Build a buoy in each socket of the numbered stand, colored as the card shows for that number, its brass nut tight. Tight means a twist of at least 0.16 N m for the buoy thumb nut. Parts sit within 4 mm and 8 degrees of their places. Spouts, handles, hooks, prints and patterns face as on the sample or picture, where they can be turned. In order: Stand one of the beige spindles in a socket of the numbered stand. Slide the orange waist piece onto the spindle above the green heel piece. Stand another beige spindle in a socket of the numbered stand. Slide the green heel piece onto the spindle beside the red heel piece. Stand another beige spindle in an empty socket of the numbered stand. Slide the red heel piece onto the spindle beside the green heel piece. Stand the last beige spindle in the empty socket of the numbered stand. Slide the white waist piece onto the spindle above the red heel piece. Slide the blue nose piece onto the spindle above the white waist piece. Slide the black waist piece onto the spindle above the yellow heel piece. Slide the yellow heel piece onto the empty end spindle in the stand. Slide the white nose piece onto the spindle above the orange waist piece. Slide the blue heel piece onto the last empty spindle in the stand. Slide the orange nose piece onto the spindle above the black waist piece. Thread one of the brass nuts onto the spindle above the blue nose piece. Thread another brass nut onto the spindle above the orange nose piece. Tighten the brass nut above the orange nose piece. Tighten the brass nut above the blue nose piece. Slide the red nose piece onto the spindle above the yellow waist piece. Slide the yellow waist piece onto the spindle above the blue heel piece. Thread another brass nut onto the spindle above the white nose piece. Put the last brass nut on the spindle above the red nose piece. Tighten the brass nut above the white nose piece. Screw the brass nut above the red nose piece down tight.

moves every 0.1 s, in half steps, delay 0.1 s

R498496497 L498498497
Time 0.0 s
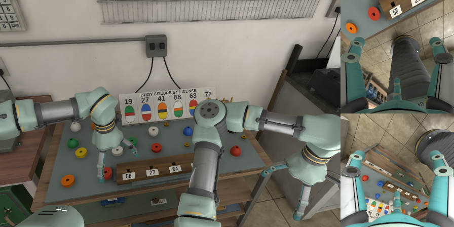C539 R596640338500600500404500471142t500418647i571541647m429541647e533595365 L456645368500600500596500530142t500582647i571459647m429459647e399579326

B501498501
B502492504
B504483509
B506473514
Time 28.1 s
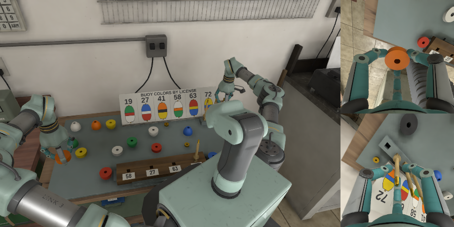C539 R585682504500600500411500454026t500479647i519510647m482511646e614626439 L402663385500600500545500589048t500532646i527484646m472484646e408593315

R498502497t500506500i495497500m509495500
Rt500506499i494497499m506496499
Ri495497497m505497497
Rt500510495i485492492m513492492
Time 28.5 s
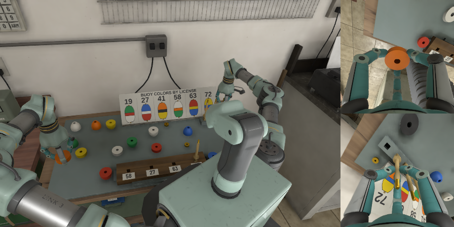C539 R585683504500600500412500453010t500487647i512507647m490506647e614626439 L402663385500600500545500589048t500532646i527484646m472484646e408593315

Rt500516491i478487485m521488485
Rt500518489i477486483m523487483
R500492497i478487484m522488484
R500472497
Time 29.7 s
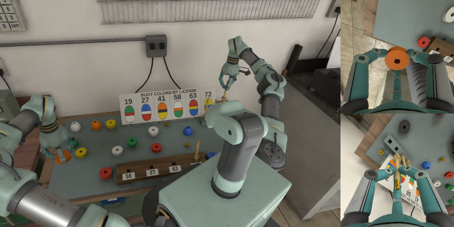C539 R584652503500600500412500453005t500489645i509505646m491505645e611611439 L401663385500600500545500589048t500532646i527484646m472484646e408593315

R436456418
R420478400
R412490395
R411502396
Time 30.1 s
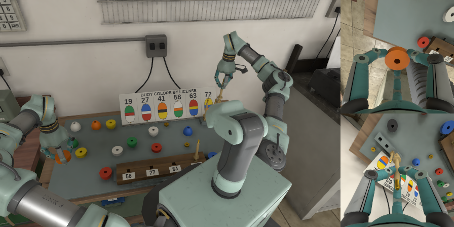C539 R573644489500600500412500453005t500489645i509505646m491505646e615608437 L402663385500600500545500589048t500532646i527484646m472484646e408593315

R407508399
R406514400t500518489i476486482m523487483
R404516401
R403518402
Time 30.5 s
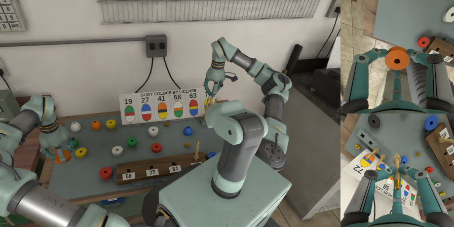C539 R557646472500600500412501453005t500489645i509505646m491505646e615611437 L401663385500600500545500589048t500532646i527484646m472484646e408593315

R402518405
R402520408
R401522410
R398524413
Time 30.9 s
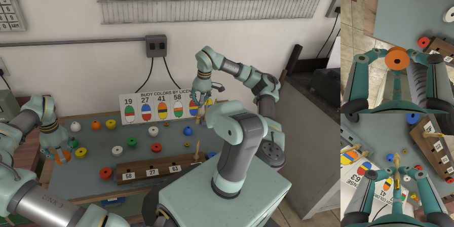C539 R539650455500600500412500453005t500489645i509505646m491505646e606614441 L401663385500600500545500589048t500532646i527484646m472484646e408593315

R397524416
R396526417
R397526418
R395528419
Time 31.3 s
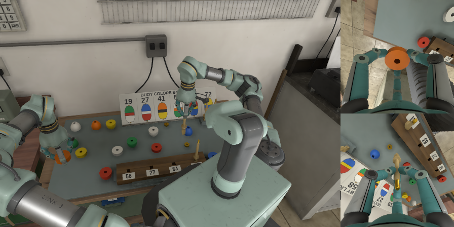C539 R521655440500600500412500453005t500489645i509505646m491505646e589618446 L401663385500600500545500589048t500532646i527484646m472484646e408593315

R395526422
R391528425
R391528427
R390530430e379508477
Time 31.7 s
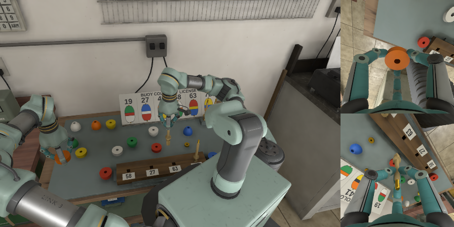C539 R501660426500600500412500453005t500489645i509505646m491505646e568623446 L401663385500600500545500589048t500532646i527484646m472484646e408593315

R390530433
R390530433
R388528434
R389530438
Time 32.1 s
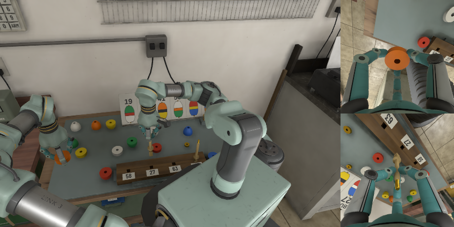C539 R481666414500600500412500453005t500489645i509505646m491505646e546624441 L401663385500600500545500589048t500532646i527484646m472484646e408593315

R392528443 L503498498
R411522452
R432516465
R458508478
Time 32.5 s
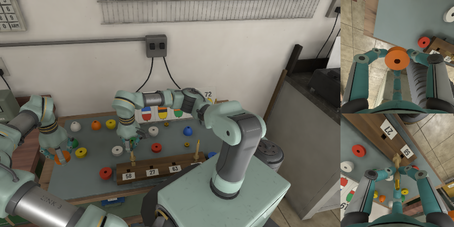C539 R461672404501600500412500453005t500489645i509505646m491505646e525627430 L401663384500600500545500589048t500532646i527484646m472484646e408593315

R476504487
R491500494
hold
hold
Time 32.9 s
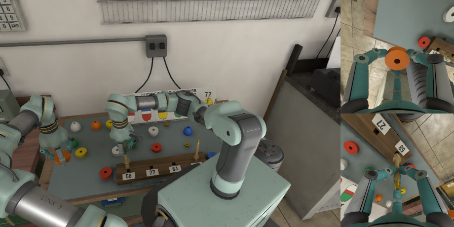C539 R457673402500600500412500453005t500489645i509505646m491505646e522627428 L401663385500600500545500589048t500532646i527484646m472484646e408593315

hold
hold
R504498499
R508498501
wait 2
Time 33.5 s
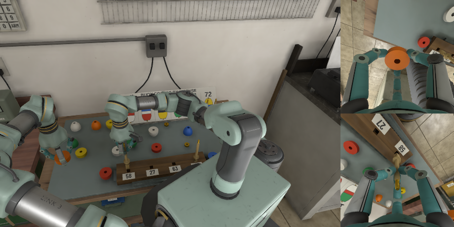C539 R458673402500600500412500453005t500489645i509505646m491505646e522628428 L401663384500600500545500589048t500532646i527484646m472484646e408593315

hold
R503500500500498500500
R504512499500494500500
R504526499500488500500
R505534497
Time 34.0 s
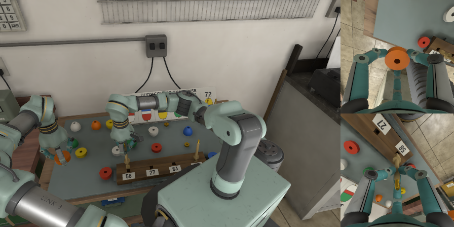C539 R458673403500600500412500452005t500489645i509505646m491505646e522628428 L401663384500600500545500589048t500532646i527484646m472484646e408593315

R503532498
R503532498
R503530500
R503524500
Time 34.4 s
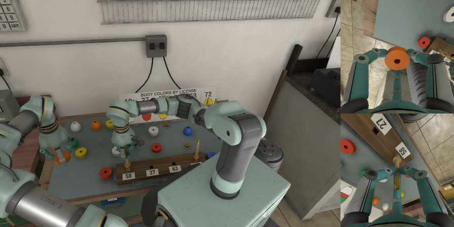C539 R458680402500600500414500448005t500489645i509505646m491505645e523632428 L401663385500600500545500589048t500532646i527484646m472484646e408593315

R503516500
hold
Rt499514492i481489487m518490488
R504498499500498500500t500505498i493496497m506496497
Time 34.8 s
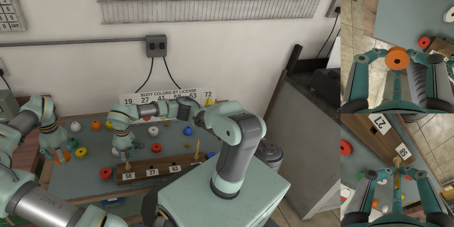C539 R458684402500600500414500448005t500489645i509505646m491505645e523635428 L401663385500600500545500589048t500532646i527484646m472484646e408593315

Rt500499500i501500500m499500500
Rt500498500i502501500m498501500 Li476514489m525513489
R503496500500498500500t500501499i500500499m501500499
R502476499500494500500t500500499i500500499m500500499
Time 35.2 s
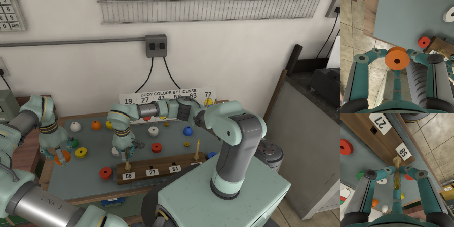C539 R458683402500600500415500448009t500486646i511506646m489506646e523635428 L401663384500600500545500589048t500532646i527484646m472484646e408593315

R503450500500488500500t500494500i505503500m494503500
R502414506501482502500t500483500i515509500m484509500
R503394515500476500500t500475500i522513500m478513500
R502398535500474500500t500478501i521512501m479512501
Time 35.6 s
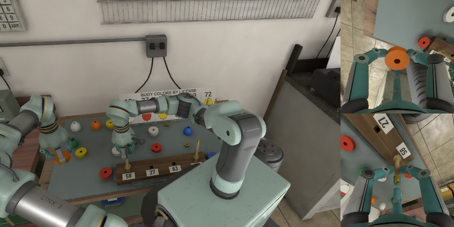C539 R458677403500600500418500443022t500480646i516509646m484509646e523629428 L401663385500600500545500589048t500532646i528484646m472483646e408593315

R501424553500474500500m487508501
R500476578500474500500
R499522593500474500500i502501500
R500564598500472500500
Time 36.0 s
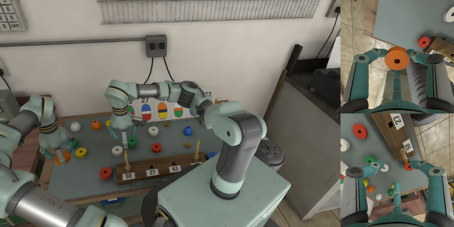C539 R458663411500600500428500430066t500458647i536521647m465520647e525617429 L401663384500600500545500589048t500532646i528484646m472483646e408593315

R499584596501472502500e511554512
R500594590501472502500e503564508
R498598589501474502500
R500600588501474502500
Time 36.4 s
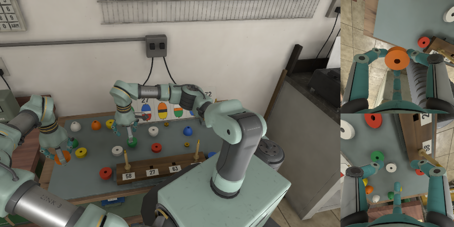C539 R457676428500600499442500419067t500458647i536521647m464521647e527624432 L401663385500600500545500589048t500532646i528484646m473483646e408593315

R499592583501474502500
R502576569503476500500
R502558552502482499500
R501536533503488500500
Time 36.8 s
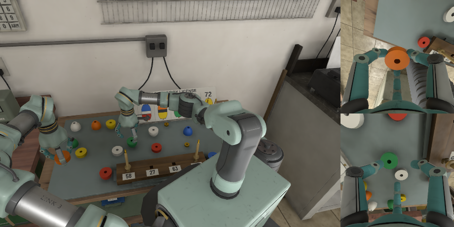C539 R456695445500600500457500410067t500458647i536521647m464521647e525634430 L401663385500600500545500589048t500532646i528484646m473483646e408593315

R501520519501494502500
R503508508
hold
R504496499500500500500 Lt500482493i476513489m524514489
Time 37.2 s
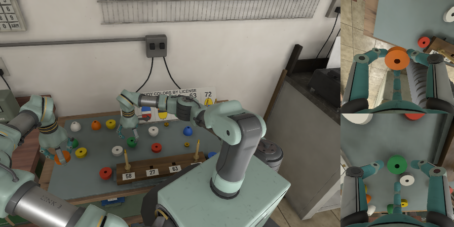C539 R456699448500600500460500408067t500458647i536521647m464521647e525636429 L401663384500600500545500589048t500532646i528484646m473483646e408593315

hold
hold
hold
hold
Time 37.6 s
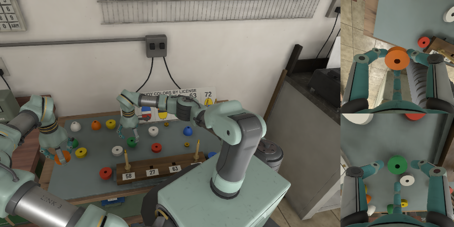C539 R456699449500600500460500408067t500458647i536521647m464521647e524636429 L401663384500600500545500589048t500532646i527484646m472484646e408593315

R503512498
R503526498
R503540498
R503540498 Lt500481493i475513489
R503532498
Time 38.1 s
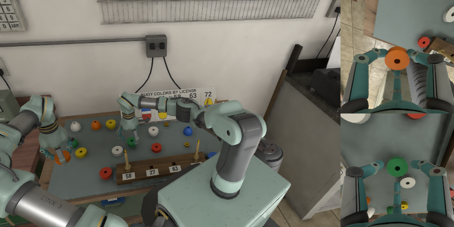C539 R456704449500600500460500408067t500458647i536521647m464521647e524639428 L401663385500600500545500589048t500532646i527484646m472484646e408593315

R503522498t500505500i496498500m504498500
Rt500508500i494496500m506497500
R503504498500498500500t500510498i488493497m512493497
Rt500503500i497498500m502498500
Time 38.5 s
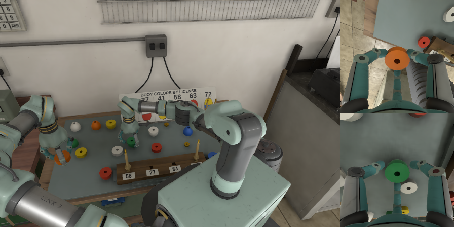C539 R456708448500600500460500408061t500462647i533519647m467519647e524641428 L401663385500600500545500589048t500532646i527484646m472484646e408593315

Rt500502499i497498499m503498499
Rt500516495i481489493m519489493
R504492499t500529488i466480481m534481481
R503476498t500534484i460477474m539478474
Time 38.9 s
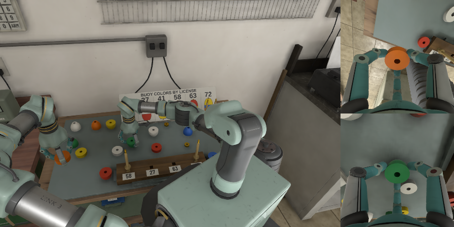C539 R456708448501600500461500408050t500467646i529516646m472516646e523641427 L401663384500600500545500589048t500532646i527484646m472484646e408593315

R505454497t500531485i463479476m537479477
R504424488t500528487i465480479m533480480
R507404478t500526488i467482481m531481482
R505390462t500525490i468482483m530481484
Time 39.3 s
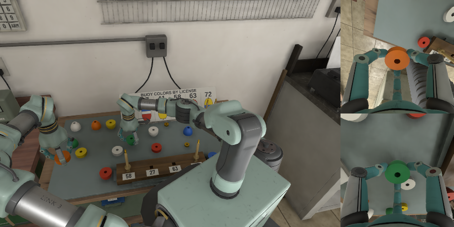C539 R456702448500600500461500408047t500469645i528516646m473517645e524637429 L401663385500600500545500589048t500532646i527484646m472484646e408593315

R507390447t500524490i469483483m529482484
R506394432i470483484m529482485
R507400422t500523491m528483485
R507408412i471483485
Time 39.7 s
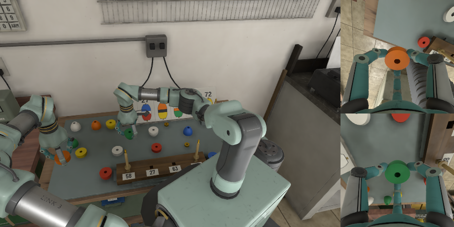C539 R456683440500600500461500408048t500469645i528516646m473516645e527626431 L401663384500600500545500589048t500532646i527484646m472484646e408593315

R506414408t500522491
R507420402m528483486
R508426399
R507434398e479470480
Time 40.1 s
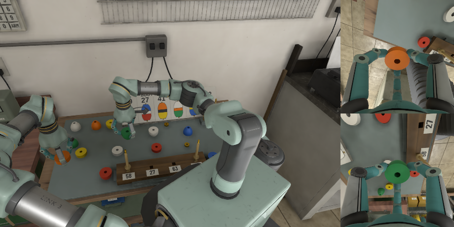C539 R457667424500600500461500408048t500468646i528516646m473516645e527617431 L401663384500600500545500589048t500532646i527484646m472484646e408593315

R506444403e475478478
R506466421
R506486442
R504504468
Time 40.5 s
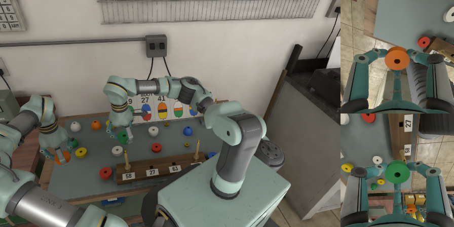C539 R458658407500600500461500408048t500468646i528516646m473516646e524612428 L401663384500600500545500589048t500532646i527484646m472484646e408593315

R504510485
hold
hold
hold
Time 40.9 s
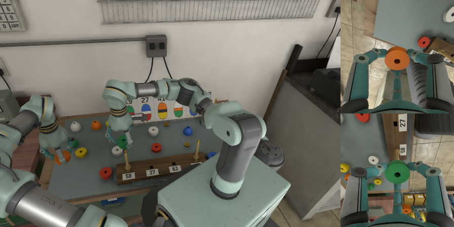C539 R458659403500600500461500408048t500468646i528516646m473516646e523613427 L401663385500600500545500589048t500532646i527484646m472484646e408593315

hold
R504514499
R504532499
R504546499
R503548500
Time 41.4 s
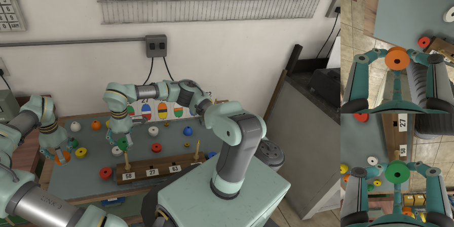C539 R458663403501600500461500408048t500468646i528516646m473516646e523615427 L401663384500600500545500589048t500532646i527484646m472484646e408593315

R502560499
R503578498
R504596499
R503600500
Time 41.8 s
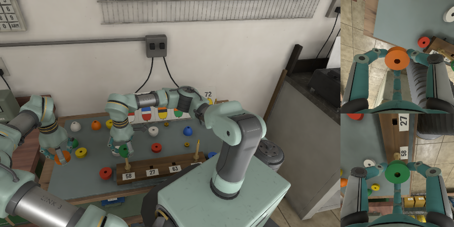C539 R458675402501600500461500408048t500468646i528516646m473516646e523623428 L401663384500600500545500589048t500532646i527484646m472484646e408593315

R503590500
R503572500
R504546499
R504526499t500517494i478488490m521487491
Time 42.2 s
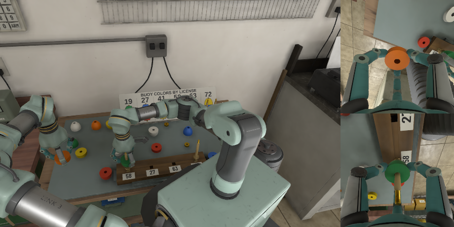C539 R458690403501600500461500408048t500468646i528516646m473516646e523634428 L401663385500600500545500589048t500532646i527484646m472484646e408593315

R503510498t500506499i492496498m508495498
R502502499501498502500t500499500i501500500m499500500
Rt500498500i502501500m499501500
R503496500t500497500i502501500m498502500
